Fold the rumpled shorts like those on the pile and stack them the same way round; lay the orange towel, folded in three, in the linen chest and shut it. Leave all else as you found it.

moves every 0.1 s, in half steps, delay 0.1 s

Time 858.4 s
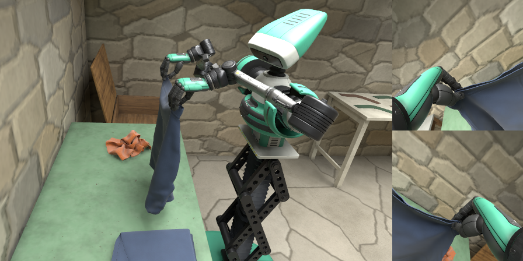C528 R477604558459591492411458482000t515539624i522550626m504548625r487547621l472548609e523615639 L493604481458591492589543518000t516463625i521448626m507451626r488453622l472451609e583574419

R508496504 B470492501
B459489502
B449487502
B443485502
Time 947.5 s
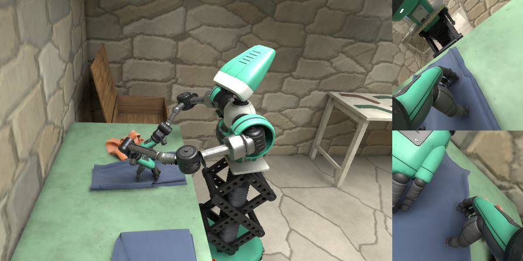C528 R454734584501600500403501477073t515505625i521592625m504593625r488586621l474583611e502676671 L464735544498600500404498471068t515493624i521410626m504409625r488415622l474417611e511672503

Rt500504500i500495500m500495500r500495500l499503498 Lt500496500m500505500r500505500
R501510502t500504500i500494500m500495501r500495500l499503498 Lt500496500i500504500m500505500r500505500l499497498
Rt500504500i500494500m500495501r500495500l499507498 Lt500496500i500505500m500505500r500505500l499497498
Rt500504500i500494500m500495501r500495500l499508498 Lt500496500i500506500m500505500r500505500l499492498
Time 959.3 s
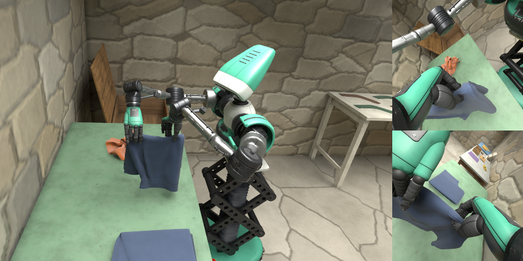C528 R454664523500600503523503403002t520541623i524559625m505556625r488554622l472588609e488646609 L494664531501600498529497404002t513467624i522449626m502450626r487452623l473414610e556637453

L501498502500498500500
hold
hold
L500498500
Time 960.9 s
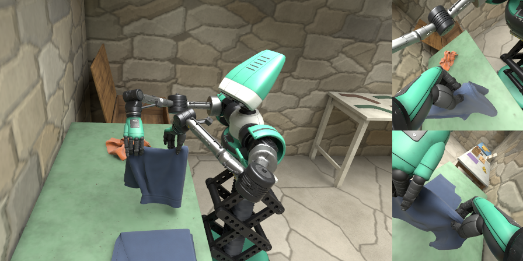C528 R459664496500600502523502403002t520541623i524559625m505556625r488554622l472588609e492646584 L499663504501600497530497405002t513467624i522449626m502450626r487452623l473414610e561637429

B499553500
B500556500
B500558501
B499559501
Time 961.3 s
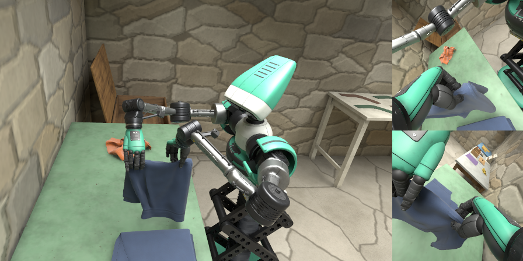C528 R464664473500600502523502403002t520541623i524559625m505556625r488554622l472588610e497646561 L504664481501600497530497405002t513467624i522449626m502450626r487452623l473414610e566637406

B499560501
B500561501
B500561500
B499560500
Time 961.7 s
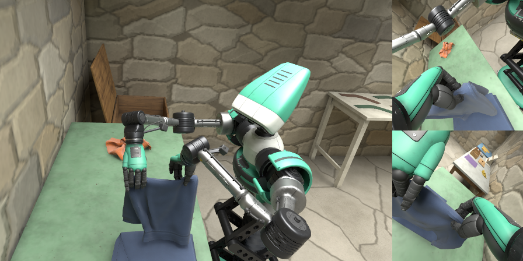C528 R470664447500600503524503403002t520541623i524559625m505556625r488554622l472588609e502646535 L510664455501600498530497405002t513467624i522449626m502450626r487452623l473414610e571637380

B499559501
B500557501
R501498502 B500555500
B499552500
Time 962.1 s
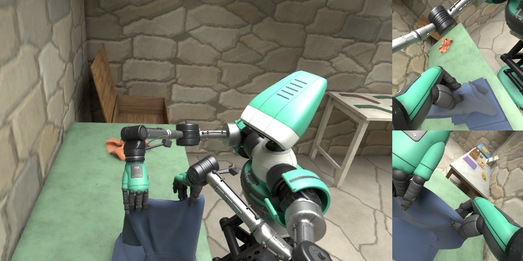C528 R475664421500600503524503403002t520541623i524559625m505556625r488554622l472588609e507646510 L515664430501600498531498405002t513467624i522449626m502450626r487452623l473414610e577637355

B499549501
B500546501
B500542501
B500538500
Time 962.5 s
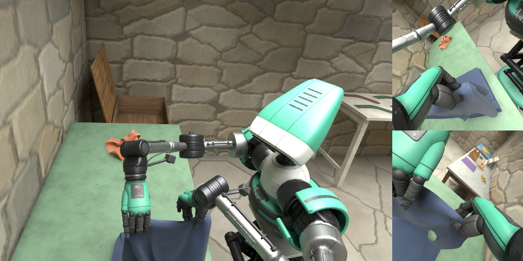C528 R479664401500600503524503403002t520541623i524559625m505556625r488554622l472588609e512646489 L519664409501600498531498405002t513467624i522449626m502450626r487452623l473414610e581637334

B500533500
B500529500
B499523501
B499518500
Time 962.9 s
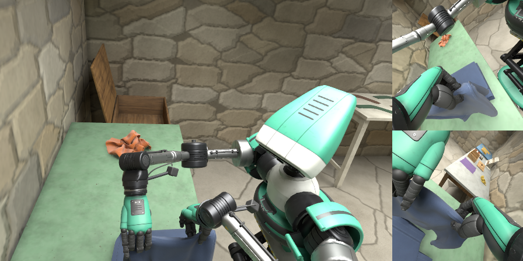C528 R482664387500600503524503403002t520541623i524559625m505556625r488554622l472588609e514646474 L522664395501600498531498405002t513467624i522449626m502450626r487452623l473414610e584637319

B500512500
B500507500
hold
hold
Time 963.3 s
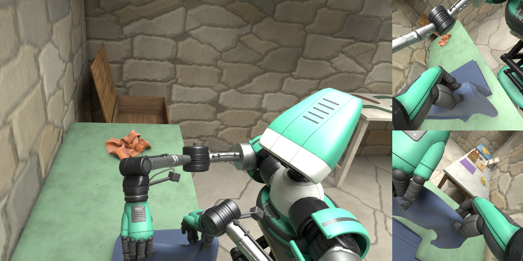C528 R483664382500600503524503403002t521541623i524559625m505556625r488554622l472588609e516646468 L523664391501600498531498405002t513467624i522449626m502450626r487452623l473414610e586637313

hold
hold
hold
hold
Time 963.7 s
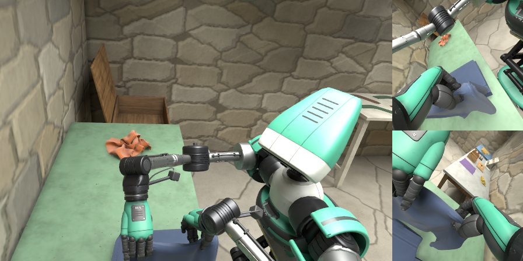C528 R483664383500600503524503403002t521541623i524559625m505556625r488554622l472588609e516646468 L523664391501600498531497405002t513467624i522449626m502450626r487452623l473414610e586637313

hold
hold
hold
hold
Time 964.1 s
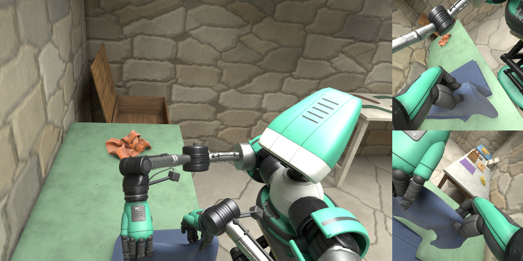C528 R483664383500600503524503403002t521541623i524559625m505556625r488554622l472588609e516646468 L523664391501600498531497405002t513467624i522449626m502450626r487452623l473414610e586637313

hold
hold
hold
hold
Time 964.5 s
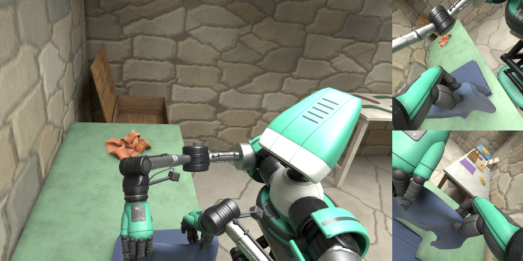C528 R483664383500600503524503403002t520541623i524559625m505556625r488554622l472588609e516646468 L523664391501600498531497405002t513467624i522449626m502450626r487452623l473414610e586637313

hold
hold
hold
hold
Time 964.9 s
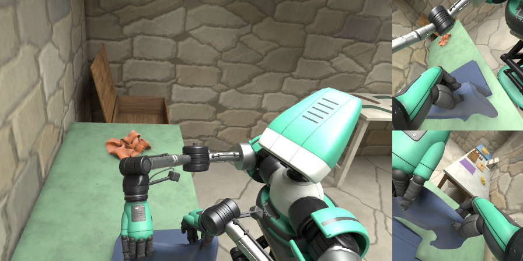C528 R483664383500600503524503403002t521541623i524559625m505556625r488554622l472588609e516646468 L523664391501600498531497405002t513467624i522449626m502450626r487452623l473414610e586637313

hold
hold
hold
hold
